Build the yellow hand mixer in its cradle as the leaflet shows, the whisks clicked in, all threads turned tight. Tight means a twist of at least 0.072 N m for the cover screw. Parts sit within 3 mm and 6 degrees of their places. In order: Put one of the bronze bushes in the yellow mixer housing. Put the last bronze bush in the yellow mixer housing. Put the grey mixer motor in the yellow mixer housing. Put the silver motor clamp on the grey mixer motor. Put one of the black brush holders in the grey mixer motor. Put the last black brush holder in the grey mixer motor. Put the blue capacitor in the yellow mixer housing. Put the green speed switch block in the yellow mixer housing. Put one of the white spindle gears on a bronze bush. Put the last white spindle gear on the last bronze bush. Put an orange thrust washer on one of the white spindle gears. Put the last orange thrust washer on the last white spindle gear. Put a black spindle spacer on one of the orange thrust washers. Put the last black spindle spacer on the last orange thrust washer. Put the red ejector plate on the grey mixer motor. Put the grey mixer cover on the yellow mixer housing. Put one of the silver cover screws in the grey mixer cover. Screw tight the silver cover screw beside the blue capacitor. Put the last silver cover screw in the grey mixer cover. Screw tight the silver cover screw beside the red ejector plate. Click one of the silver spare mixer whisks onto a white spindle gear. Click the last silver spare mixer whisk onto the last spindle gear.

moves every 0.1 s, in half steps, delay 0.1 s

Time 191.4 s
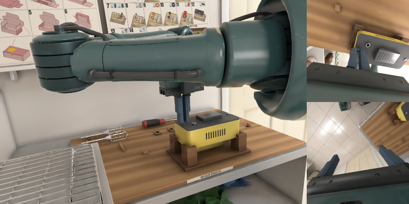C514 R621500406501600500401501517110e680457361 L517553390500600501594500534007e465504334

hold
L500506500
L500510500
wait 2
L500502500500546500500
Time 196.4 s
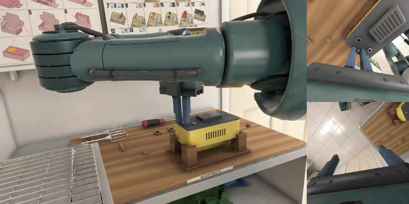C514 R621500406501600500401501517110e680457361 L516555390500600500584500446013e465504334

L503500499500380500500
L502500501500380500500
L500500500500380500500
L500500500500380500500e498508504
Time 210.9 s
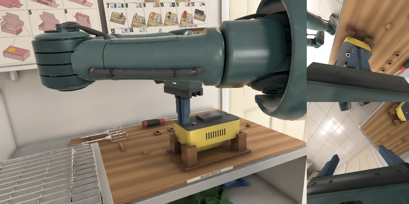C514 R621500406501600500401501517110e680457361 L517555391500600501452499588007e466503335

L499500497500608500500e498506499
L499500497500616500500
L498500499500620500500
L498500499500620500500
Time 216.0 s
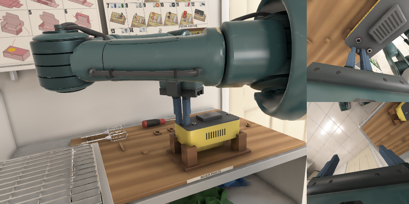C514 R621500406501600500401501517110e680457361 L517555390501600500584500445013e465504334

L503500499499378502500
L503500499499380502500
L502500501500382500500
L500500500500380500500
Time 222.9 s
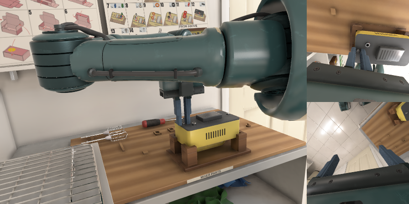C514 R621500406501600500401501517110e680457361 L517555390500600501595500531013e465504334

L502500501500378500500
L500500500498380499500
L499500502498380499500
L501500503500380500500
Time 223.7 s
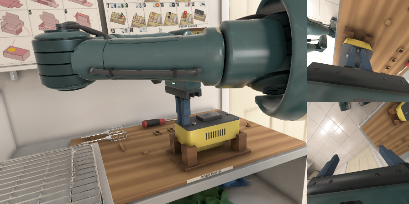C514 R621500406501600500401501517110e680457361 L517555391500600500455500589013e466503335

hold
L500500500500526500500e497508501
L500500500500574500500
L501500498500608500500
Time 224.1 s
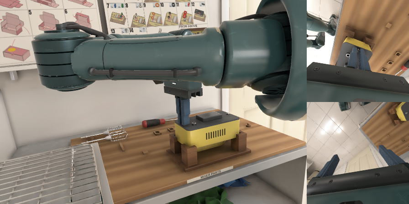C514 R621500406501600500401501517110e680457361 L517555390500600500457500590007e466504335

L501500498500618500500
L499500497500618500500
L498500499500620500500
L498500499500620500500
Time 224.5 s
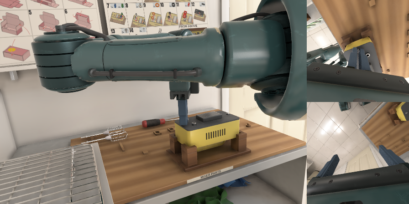C514 R621500406501600500401501517110e680457361 L517555390500600500538500592007e466504335

L498500499500622500500
L498500499500622500500
L497500501500620500500
L497500501500620500500
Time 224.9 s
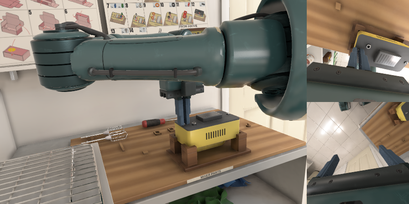C514 R621500406501600500401501517110e680457361 L517555390500600500596500528007e466503335

L497500501500620500500e498504499
L499500502501620498500
L499500502501620498500
L499500502500620500500
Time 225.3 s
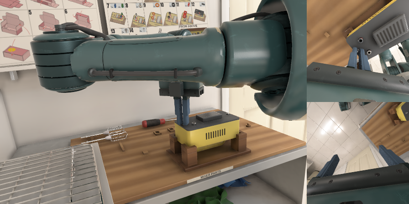C514 R621500406501600500401501517110e680457361 L517555390500600500581500442007e465504335

L499500502500620500500
L499500502500620500500
L501500503500620500500
L501500503500620500500
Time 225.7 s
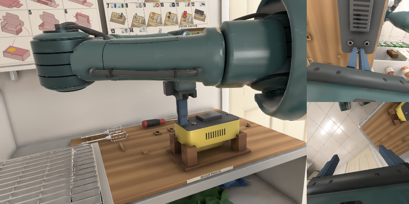C514 R621500406501600500401501517110e680457361 L516555390500600500506500400007e465503335

L502500501500620500500
L502500501500620500500e498508504
L502500501498620499500
L502500501498620499500
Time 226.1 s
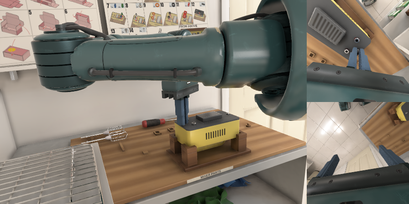C514 R621500406501600500401501517110e680457361 L517555391500600500426500433007e466504335

L502500501500620500500
L502500501500620500500
L503500499500620500500
L503500499500594500500
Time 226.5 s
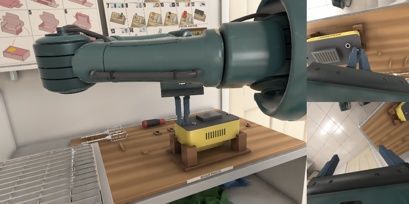C514 R621500406501600500401501517110e680457361 L517555391499600500401499516008e466504336

L501500498500546500500
hold
hold
L500500500500502500510
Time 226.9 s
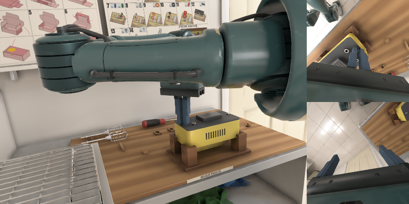C514 R621500406501600500401501517110e680457361 L517555391499600500417499555007e466504336

L500500500500500500507
hold
hold
hold
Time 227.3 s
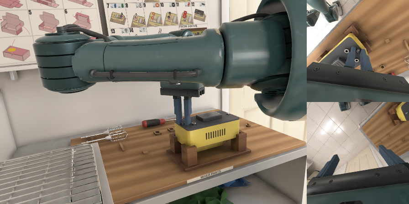C514 R621500406501600500401501517110e680457361 L517555391499600500417499555014e466504336

hold
L500484500498498499500
L497470503498490499500
L485474511497466501500
L474486517494442504508
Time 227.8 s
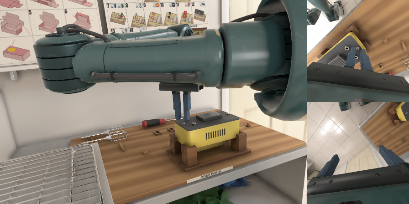C514 R621500406501600500401501517110e680457361 L516551391499600499413500549014e466504336

L465496522490426503500
L461502527488416502500
L461506527489412500500
L463508528490414498500
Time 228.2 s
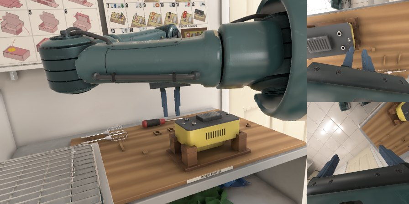C514 R621500406501600500401501517110e680457361 L508551396500600491400500494022e466505339

L463510528491412496500
L463510528491412496500
L464510531491414494500
L465510533494414493500
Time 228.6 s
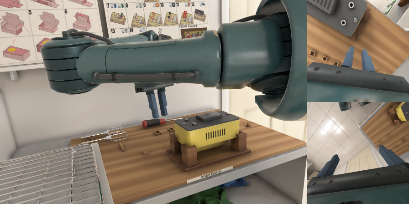C514 R621500406501600500401501517110e680457361 L500553403511599487425500434022e466506340

L463510532495412491500
L463510532496412490500
L463510532497412490500
L462510534499412491500e496498483
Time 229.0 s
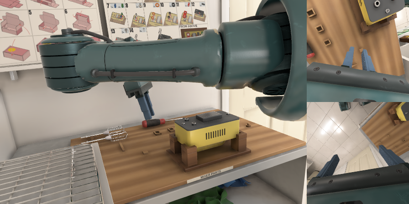C514 R621500406501600500401501517110e680457361 L493555410524597495481500402022e466505339

L462512534502414490500e495500481
L461512536504412491500
L459512537506412491500
L459512537506414491500
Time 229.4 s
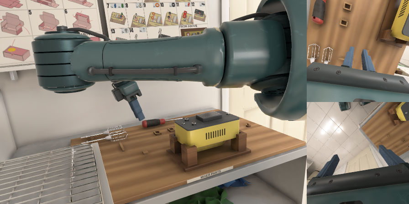C514 R621500406501600500401501517110e680457361 L484558418528595514546500411022e465504335

L457512536507414492500
L455512536509412493500
L453512535510412496500
L453512535510412497500
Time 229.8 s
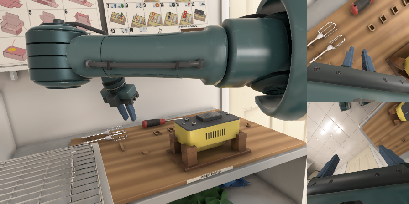C514 R621500406501600500401501517110e680457361 L475560426517592536591500458022e465502331

L454512533512412498500
L452512532513412501500
L450512532512410503500
L449514529509412504500
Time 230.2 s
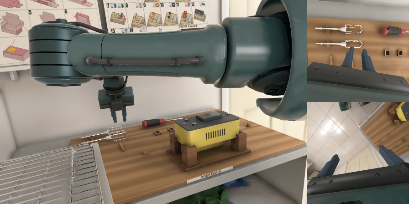C514 R621500406501600500401501517110e680457361 L464563433490588546598500522022e465502332

L448514526509412506500
L450514523510412506500
L450512523510410508500
L451514519507410509500e527544587
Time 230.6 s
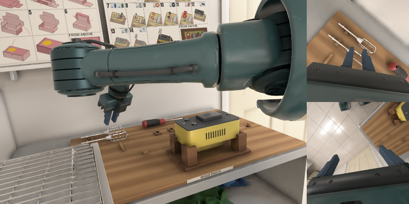C514 R621500406501600500401501517110e680457361 L453566439459584535564500577022e467508343

L454514518504410510500e540540598
L456512517502414512500e553536604
L464514513500424511500
L471514512501432509500
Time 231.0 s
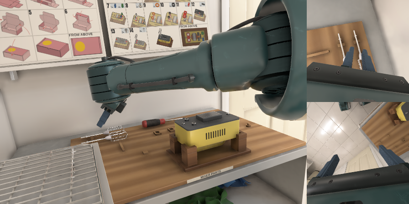C514 R621500406501600500401501517110e680457361 L443569443440580503505500600022e475517363

L479510509500446506500
L487508505498460506500
L493506501498476504500
hold
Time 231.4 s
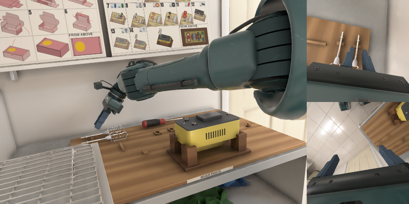C514 R621500406501600500401501517110e680457361 L439571445439577480469500595022e490521382

L498500499
hold
hold
L500508500
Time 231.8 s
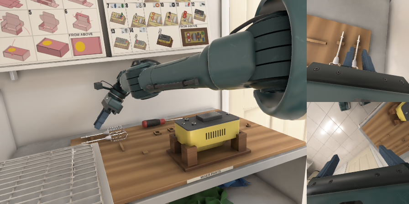C514 R621500406501600500401501517110e680457361 L439571445439576479467500594022e492521384

L501518498
L501526498
L500530500
L501528503
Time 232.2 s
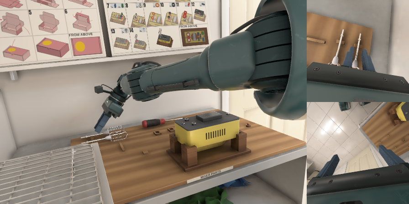C514 R621500406501600500401501517110e680457361 L439575444439576479467500594022e493522384

L502526501
L500518500
hold
hold
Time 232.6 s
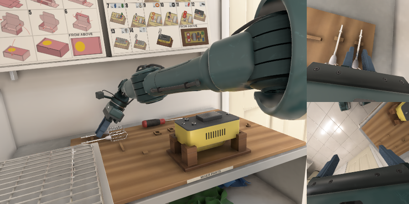C514 R621500406501600500401501517110e680457361 L439580445439576479467500594022e495524385

L500500500500500500478
hold
hold
hold
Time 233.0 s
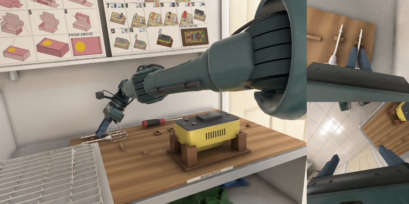C514 R621500406501600500401501517110e680457361 L439580445439576479467500594006e495525386

hold
hold
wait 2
L501484498501500498500
L504470495502500494500
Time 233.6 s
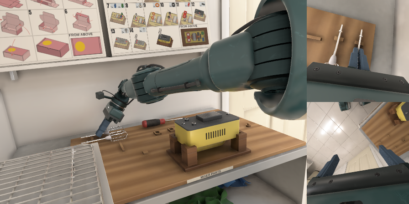C514 R621500406501600500401501517110e680457361 L439580445439576479467500594004e495525386

L520464482505498487500
L535466467506498479500
L549464453509500471500
L566458438513500462500
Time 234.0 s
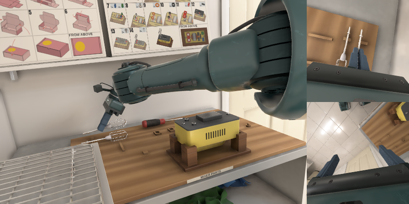C514 R621500406501600500401501517110e680457361 L444572440448584482467499594004e485521377

L579454429514500454500
L588450422516500450500
L596450418517498448500
L599450417517498448500
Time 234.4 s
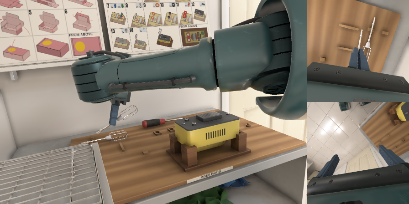C514 R621500406501600500401501517110e680457361 L462562424478597494467499594004e471514355

L600450420517500447500
L604450419516500446500e489440390
L604450419516500446500e499456392
L605448422517500447500e507468388
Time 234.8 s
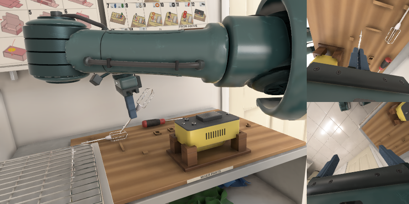C514 R621500406501600500401501517110e680457361 L483552406515599505467500594004e465500331

L606448427517500447500
L611448429517500447500
L610452437517500448500
L608460453517500453500e519520428
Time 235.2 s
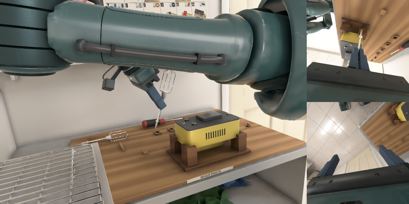C514 R621500406501600500401501517110e680457361 L506541390550585518467500594004e468494308

L596470477515500459500e510526459
L568486504510500470500e499520491
L537498520506500479500e493516512
L517502518
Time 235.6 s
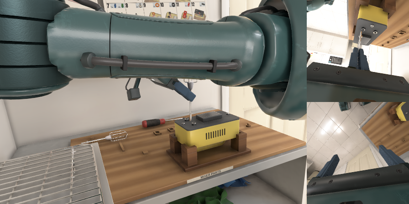C514 R621500406501600500401501517110e680457361 L524536386570567525467500594004e471498298

hold
hold
L498506499
L498512499
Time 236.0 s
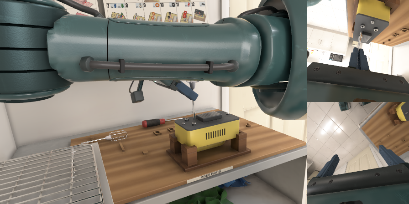C514 R621500406501600500401501517110e680457361 L525536388572565525467500594004e470499300

L498514499
L500512500
hold
hold
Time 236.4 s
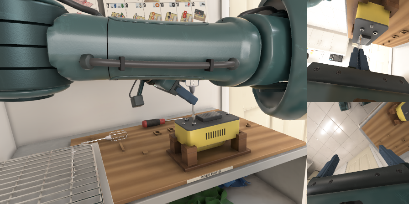C514 R621500406501600500401501517110e680457361 L525539388572565525467500594004e470499300

hold
L500512500
L500524500
L500526500
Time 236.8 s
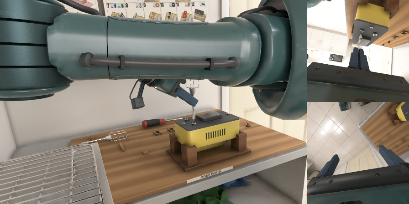C514 R621500406501600500401501517110e680457361 L525540388572564525467500594004e470499300

L500528500
L501528498
L501532498
L500530500
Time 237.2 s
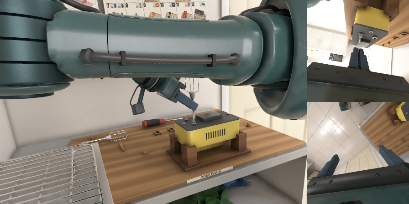C514 R621500405501600500401501517110e680457361 L525543388573563526467499594004e470499300

hold
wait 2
L502518501
L502512501
L502506501
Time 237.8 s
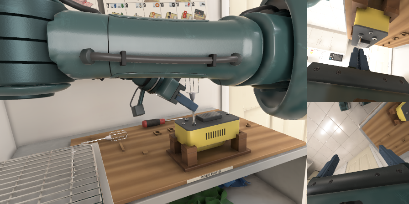C514 R621500405501600500401501517110e680457361 L525544388573563526467500594004e470499300

L500500500497502503514
hold
hold
L501498498
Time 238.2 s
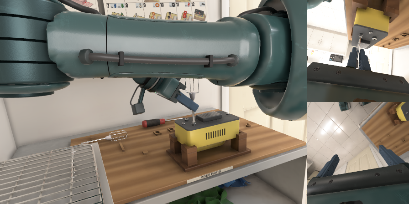C514 R621500406501600500401501517110e680457361 L525544388572564525467501595013e470499301

hold
L500500500
hold
hold
L488490497e501510487
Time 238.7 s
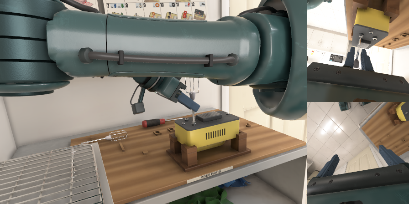C514 R621500406501600500401501517110e680457361 L525543388572565524467501595018e470499301

L475478492e505508483
L464468487
L460468488499500502504
L452486502497500512500
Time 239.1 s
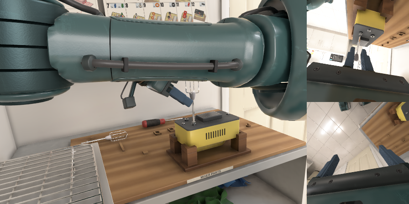C514 R621500406501600500401501517110e680457361 L519538386572565524467501594018e471499298

L443510522493500523500
L426534543486500540500e481486563
L412548557481500553500e477490588
L402554566478500558500e479496599
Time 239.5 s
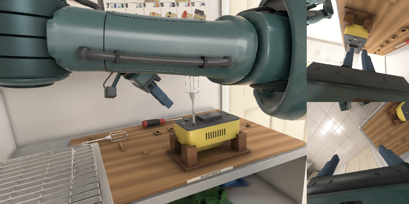C514 R621499406501600500401501517110e680457361 L505542392556581519467500595022e469497303

L397556568479500561500e485508606
L396554565479500561500e490524604
L396552565479498561500e497538607
L395552567479498563500
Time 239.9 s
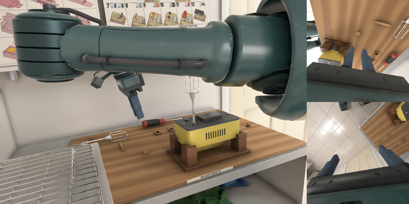C514 R621499406501600500401501517110e680457361 L483553406515599504467501595022e465499325

L396550565479500563500
L396546565481500563500
L398546564481500563500
L407542559481500557500
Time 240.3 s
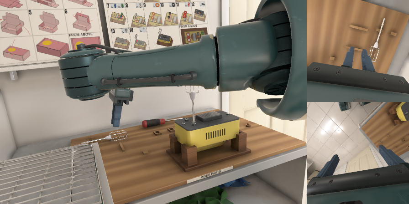C514 R621500406501600500401501517110e680457361 L460563420471595489466500594022e468511348

L421536552483502552500
L441528539489502539500
L462520525491502527500e526514541
L482510512496502516500
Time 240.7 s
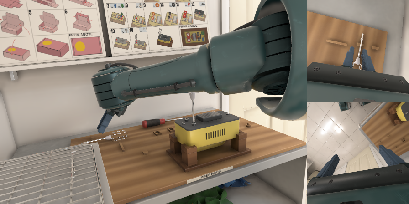C514 R621500406501600500401501517110e680457361 L445571430443579479466500594022e476521365

L493502506
L499500502
hold
L500502500
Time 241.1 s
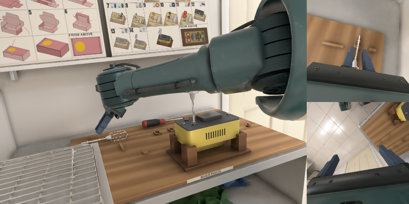C514 R621500406501600500401501517110e680457361 L444571431439576479467500594022e478521368

L500512500
L500522500
L499528502
L499530502
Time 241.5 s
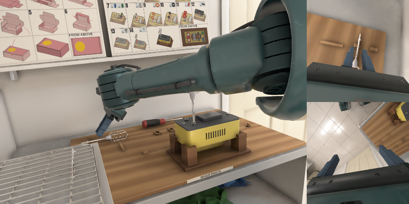C514 R621500406501600500401501517110e680457361 L444574431439576479467500594022e478522368

L500528500
L500524500
L500514500
hold
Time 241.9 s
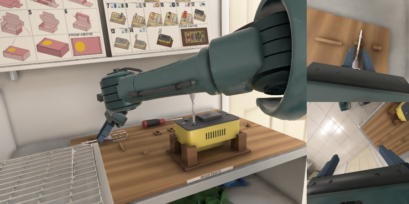C514 R621500406501600500401501517110e680457361 L444580431439576479467500594022e479524369

hold
L500500500500500500478
hold
hold
